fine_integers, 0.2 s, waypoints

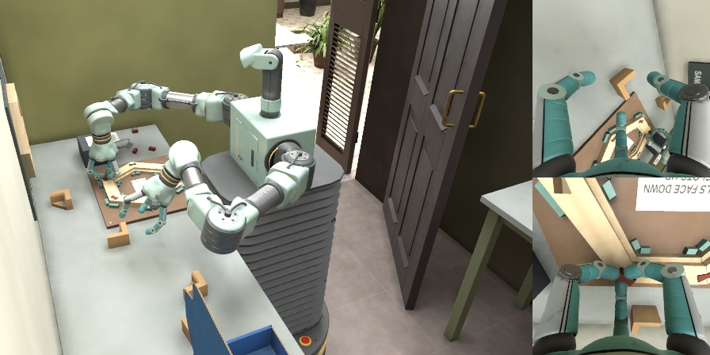R 508 -276 35, 1 -1 -100, 49 87 -1, 8, tips 0 -11 132, 11 6 132, -11 6 132. L 487 96 120, 57 -15 -81, 82 5 57, 83, tips 0 49 146, 43 -25 146, -43 -25 147. Base. Camera 703 1248 1013, -40 -74 -55, -89 45 5
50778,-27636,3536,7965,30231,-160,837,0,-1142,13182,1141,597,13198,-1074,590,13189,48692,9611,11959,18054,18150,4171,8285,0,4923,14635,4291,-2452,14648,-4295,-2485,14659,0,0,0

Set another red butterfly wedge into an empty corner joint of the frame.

50807,-27668,3466,7979,30226,-160,0,0,-1025,13156,258,463,12697,-371,477,12790,48654,9637,11977,18107,18178,4233,8306,0,4963,14595,4297,-2464,14652,-4368,-2525,14664,5,-3,-1
